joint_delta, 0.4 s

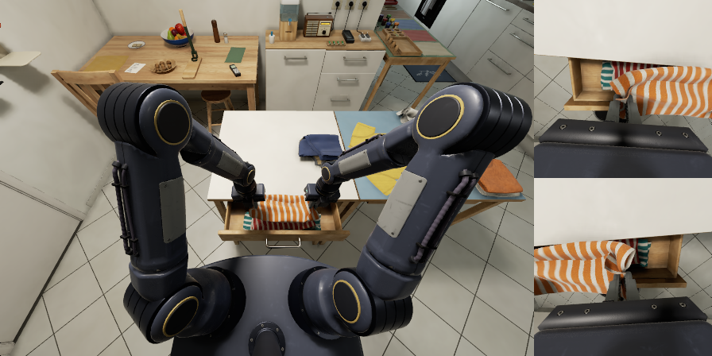R joints -6 35 -9 122 -20 24 17, 375 -179 886, -1 12 -99, 0 -99 -12, 8. L joints -31 45 -13 118 -9 23 29, 376 51 885, 1 -11 -99, -1 -99 11, 10. Torso joints 570. Base. Head 0 56. Camera 44 -1 1571, 56 0 -83, 0 -100 0

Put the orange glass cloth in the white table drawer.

R518554484506487434495496 L502558500503503440508496 B500500500
